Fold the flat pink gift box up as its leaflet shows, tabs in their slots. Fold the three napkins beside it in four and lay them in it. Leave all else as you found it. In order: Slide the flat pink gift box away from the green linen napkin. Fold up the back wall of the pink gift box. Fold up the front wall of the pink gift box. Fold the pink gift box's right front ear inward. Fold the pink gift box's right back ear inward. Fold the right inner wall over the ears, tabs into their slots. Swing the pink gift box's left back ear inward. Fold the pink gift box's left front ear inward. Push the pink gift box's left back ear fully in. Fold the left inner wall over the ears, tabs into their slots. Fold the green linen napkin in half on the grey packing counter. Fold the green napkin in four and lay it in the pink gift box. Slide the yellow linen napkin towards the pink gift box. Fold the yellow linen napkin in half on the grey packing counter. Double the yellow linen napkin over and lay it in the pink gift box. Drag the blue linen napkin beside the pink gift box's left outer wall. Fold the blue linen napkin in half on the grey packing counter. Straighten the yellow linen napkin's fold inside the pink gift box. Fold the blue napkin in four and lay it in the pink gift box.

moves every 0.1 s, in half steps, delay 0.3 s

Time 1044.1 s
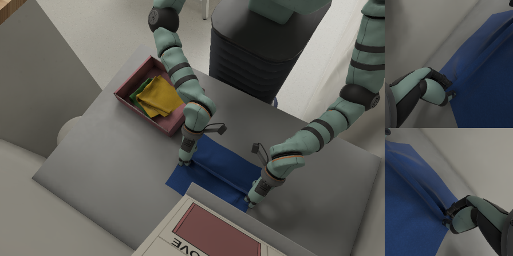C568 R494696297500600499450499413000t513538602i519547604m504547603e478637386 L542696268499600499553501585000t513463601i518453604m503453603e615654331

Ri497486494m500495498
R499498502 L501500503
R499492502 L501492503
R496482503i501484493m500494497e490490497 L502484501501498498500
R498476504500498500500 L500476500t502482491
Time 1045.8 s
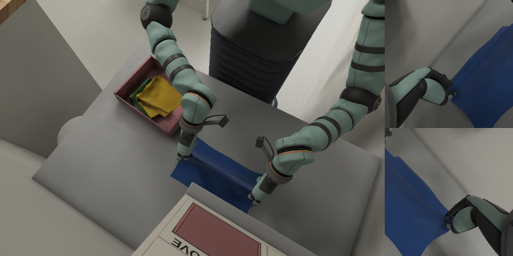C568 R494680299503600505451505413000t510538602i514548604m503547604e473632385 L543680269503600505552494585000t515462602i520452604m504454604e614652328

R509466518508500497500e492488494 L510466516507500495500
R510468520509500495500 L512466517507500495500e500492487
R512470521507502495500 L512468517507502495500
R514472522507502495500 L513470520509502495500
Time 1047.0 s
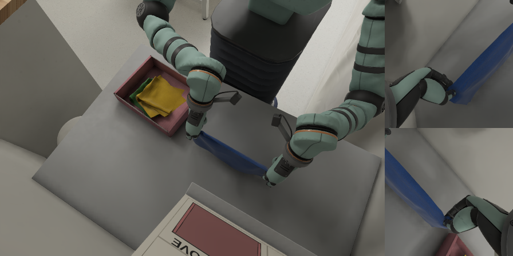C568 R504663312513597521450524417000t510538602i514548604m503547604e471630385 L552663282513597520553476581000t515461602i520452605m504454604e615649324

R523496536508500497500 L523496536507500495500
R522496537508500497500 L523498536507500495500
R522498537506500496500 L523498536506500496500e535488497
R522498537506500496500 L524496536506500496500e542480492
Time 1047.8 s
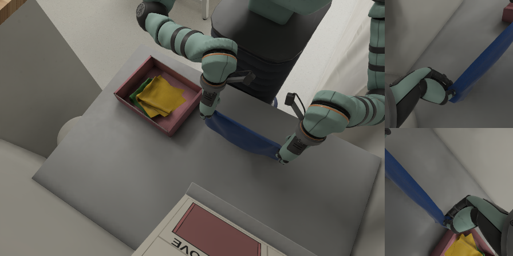C568 R514661327518594530451535420000t510538602i514548604m503547604e470632387 L562662296519594529552465578000t515460601i520451605m504454604e628645324

R501498507 L503498508
hold
hold
hold
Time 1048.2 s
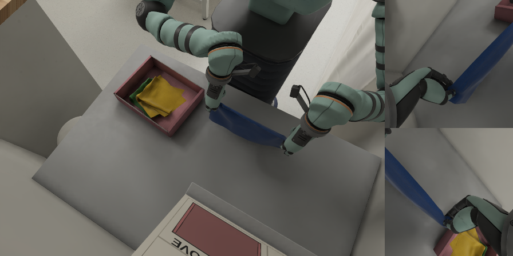C568 R517661331519593532452537421000t510538602i514547604m503547604e469632388 L565662301521593531551462577000t515460601i520451605m504454604e632644324

hold
hold
R510502520502502496500 L511504519503500499500
R521508535504502495500 L522512533504500497500
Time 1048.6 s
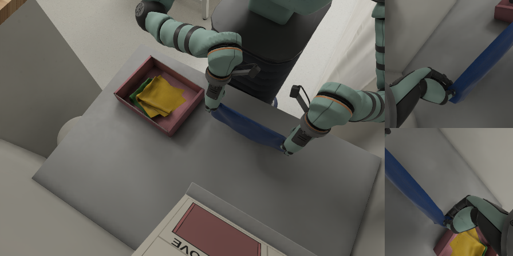C568 R517661331519593532452538421000t510538602i514547604m503547604e469632388 L565662301521593532551462577000t515460601i520451605m504454604e632644324

R522514537505500498500 L521516535504500495500
R518520531505500498500e506518514 L517520528506500496500e512510521
R512530521504500495500 L511528519506500496500e503522530
R505536513504500495500 L505534509
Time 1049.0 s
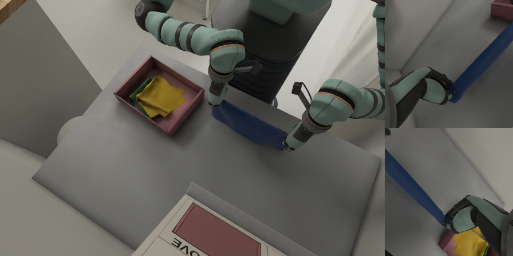C568 R520663337521591535452540422000t510538602i514548604m503547604e469633389 L568664306523591534551460576000t515460601i520451605m504454604e636644327

R495530497 L494528495
R486520484 L486518480
R479512474 L479510470
R476506468 L476504466
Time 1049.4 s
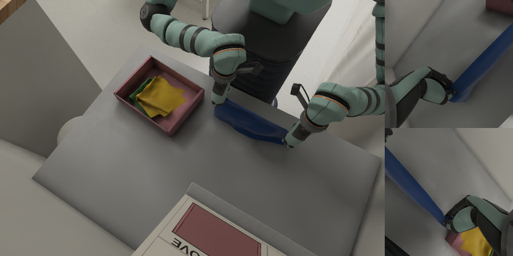C568 R522670339523590537453544423000t510538602i514547604m503547604e471638392 L569671307524590536550457575000t515460601i520451605m504454604e635649332

R476502466 L476500466500498500500e467504486
R477502469e498486486 L477498469
R477502471e490478484 L478500472
R477502471e494482486 L480502472
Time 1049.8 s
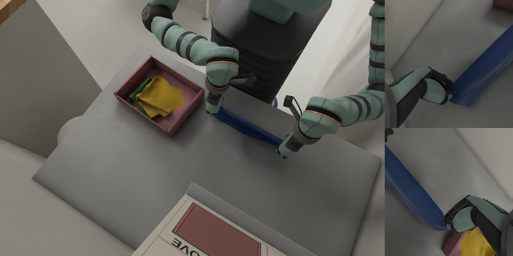C568 R517672332523590538453544424000t510538602i514547604m503547604e473638391 L565673300524590537550456575000t515460601i520451605m504454604e629650330

R478508472497500501500 L480506472497500501500
R480512472 L482510473
R481514475497500501500 L483512476497500501500
R482516478 L483514476496500503500
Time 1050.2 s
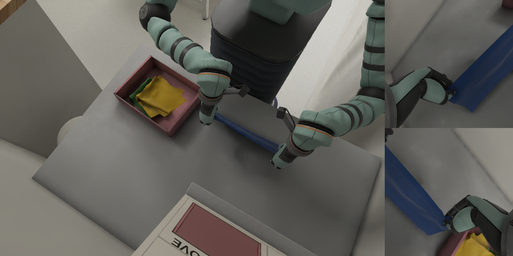C568 R512674325523590537453544423000t510538602i514547604m503547604e472635388 L560674293524590537550456575000t515460601i520451605m504454604e622650327

R483518480497500501500 L484516479
R483520480 L485518481497500501500
R485520481496500503500 L486518482
R486520482 L488518483497500501500
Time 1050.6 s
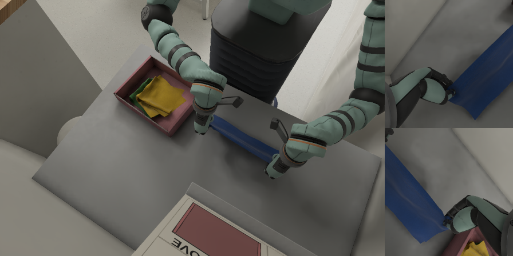C568 R509678319522590537453543423000t510538602i514547604m503547604e473634387 L556678287523590536550457575000t515460601i520451605m504454604e618650326

R487522485 L489520486
R486522487497500501500 L489520486497500501500
R488520488496500500500 L489518486496500503500
R490520488495500502500 L490518488496500503500
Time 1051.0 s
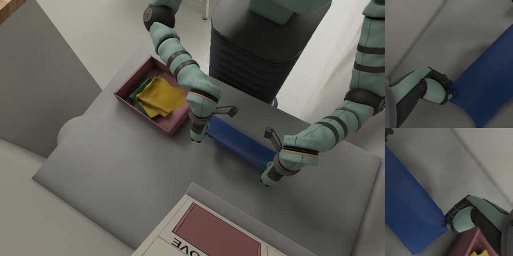C568 R506683315521591536453542423000t510538602i514547604m503547604e475634385 L553683283523591535550458576000t515460601i520451605m504454604e615651326

R490520488 L492518489496500503500
R489520490496500503500 L492518489495500502500
R489518490 L491516491
R489516490496500503500 L493514492496500503500
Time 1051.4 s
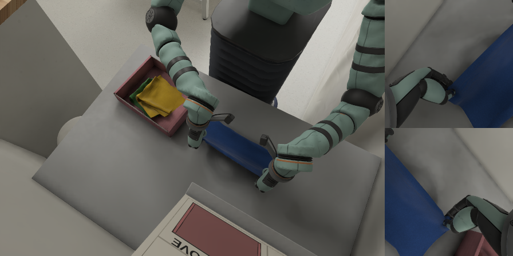C568 R504688311521592534453540422000t510538602i514547604m503547604e477634384 L551688280522592533551460576000t515460601i520451605m504454604e613651325

R489514490 L492514489
R489514490 L492512489
R490512488 L493508488
R489510490 L492506489
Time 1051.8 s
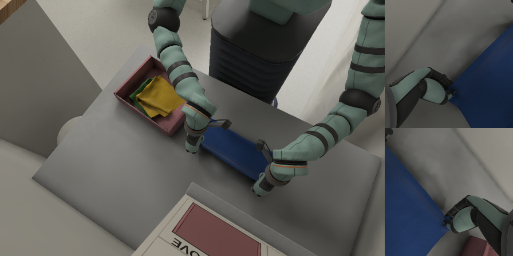C568 R502692308520592533452538421000t510538602i514547604m503547604e479634383 L549693277521593531552463577000t515459601i520451605m504454604e612651325

L495502496
R496500500
hold
hold
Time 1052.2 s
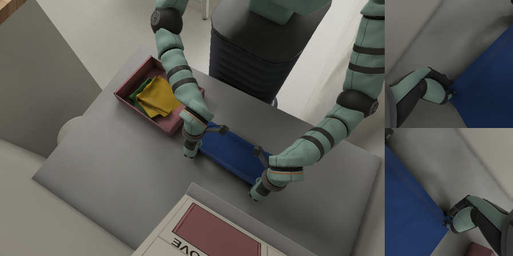C568 R500695306520592533452538421000t510538602i514547604m503547604e481633381 L548695275521593531552463577000t515459601i520451605m504454604e609650324

hold
hold
Li496516493m500505498
hold
L502496501
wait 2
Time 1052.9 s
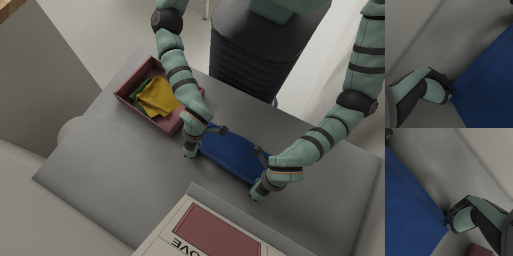C568 R500695306520593532452538421000t510538602i514547604m503547604e481633381 L548695275521593531552463577000t514459601i517451605m504454603e609650324

Lt503485492i502517493
Rt505513494i502488495m500497499 Lt502491495i502514494m500503498
R496496503t503498500i503499499m500505501 Lt500505501i502502498m500495500
Rt502485502i503509500m500510501 Lt498518503i500493500m500489501
Rt502482502i502512501m500511501 Lt498521504i500490501m500488502
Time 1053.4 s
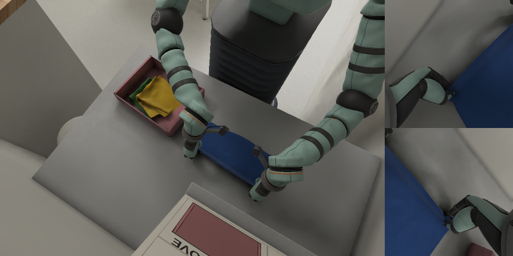C568 R500695306519593532452538421000t510538602i515547604m503547604e481633381 L548695275521593531552463577000t514459601i517451605m504454604e609650324

R500498504498500499500t501484502 Lt499518503i500490501
Rt500492501i500505501 Lt500508501
R499498502t500498500 Lt500502500
hold
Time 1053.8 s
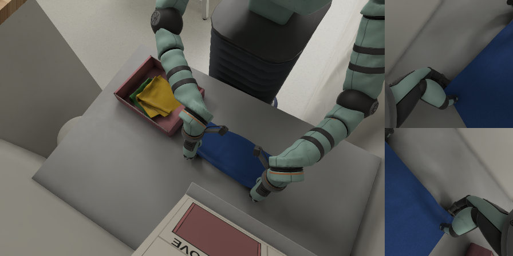C568 R500694306520593532452538421023t513522604i518557605m503558605e480633382 L548695275521593531552463577022t512478604i518444605m504443605e610650324

R499496502 L497496501i500497501
Lm499498500
R499496502i500502500 L499496502i500497501
R501494503 L500494504
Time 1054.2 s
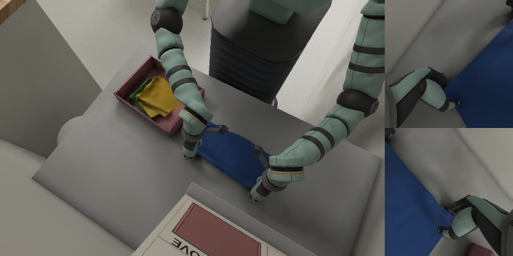C568 R500694306520593532452537421025t513520604i518558605m503559605e480633382 L548694275521593531552463577025t513480604i518442605m504442605e609650324

R501492503 L501492503m500501500
R499492502 L499492502i501498500
R497490501i500499500 L497490501i500501500
R497488501 L497488501
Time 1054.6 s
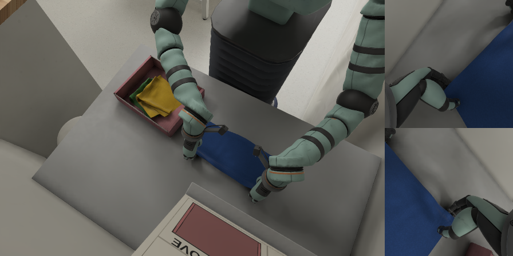C568 R500694306520593532452537421026t513520604i518559605m503559605e480633382 L548694274521593531552463577027t512480604i518440606m503441605e610650324

R497486501 L498484499
R498482499 L498482499
R500476500497498501500 L497476501497502501500
R501468503494496504500 L500470504494508504500
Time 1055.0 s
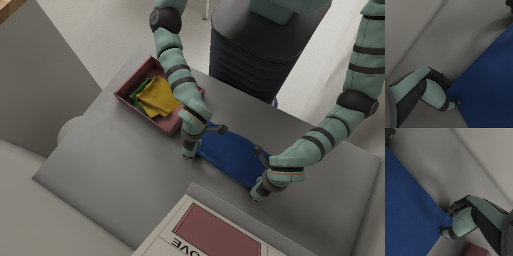C568 R499692305520593532452537421026t513520604i518559605m503559605e480632381 L547692274520593531552463577026t512480604i518441606m503442605e609649323

R500466504491492505500 L500470504493512505500
R499470506491490505500 L500474504492512507500
R500482504 L500482504496508505500
R501492503
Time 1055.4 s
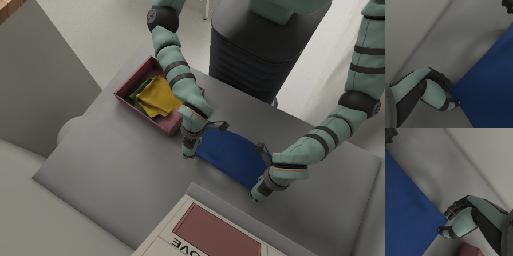C568 R499686305516594529454533418026t513520604i518559605m503559605e477632382 L547687274520594526557467576026t512480604i518441606m503442605e611649323

hold
hold
hold
hold
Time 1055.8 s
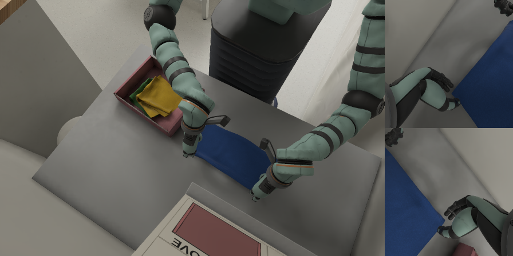C568 R500684305515595527456531416026t513520604i518559605m503559605e476632383 L547685274519595524560470574026t512480604i518441606m503442605e612649323

R498496504
R497496505
hold
hold
R497490505497492501500 L497488505496510503500
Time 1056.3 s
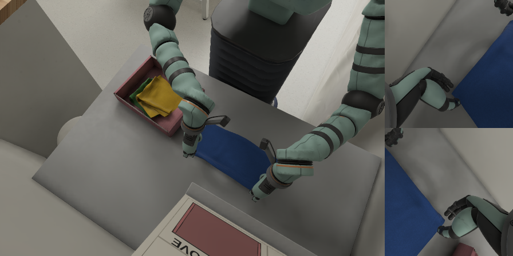C568 R499684305515595527456531416026t513520604i518559605m503559605e476632383 L547685274519595524560470574026t512480604i518441606m503442605e612649323

R496482507495486502500 L497482512496518505500
R496480509495484502500 L493480519497520505500
R495482511495484502500 L489480526497520505500
R492482512494482499500 L486480533497522505500
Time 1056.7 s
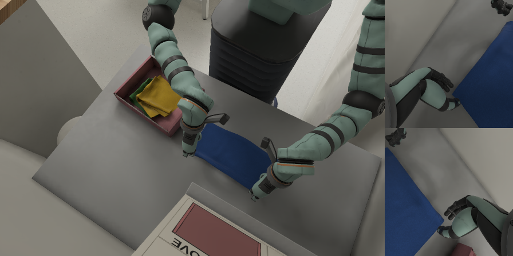C568 R499683306513596526460529413026t513520604i518559605m503559605e474632384 L547684275519596521565472570026t512480604i518441606m503442605e614649323

R488482514494482499500 L483482539497524505500
R485482517493480501500 L481482544495524506500e500510513
R484482519493480501500 L476482548496526507500
R480484522495480502500 L474484554496526507500
